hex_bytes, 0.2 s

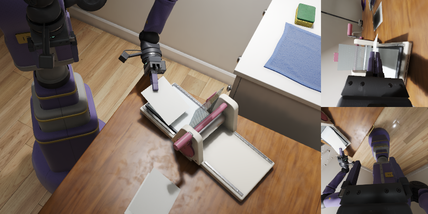R -190 548 505, 0 100 0, -96 0 -29, 68. L 35 826 658, 13 29 -95, -26 93 25, 0. Camera 932, 5 82 58, 100 -6 0

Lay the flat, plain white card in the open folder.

8008008008008008000006AC7EF7D579982F7DCFFF
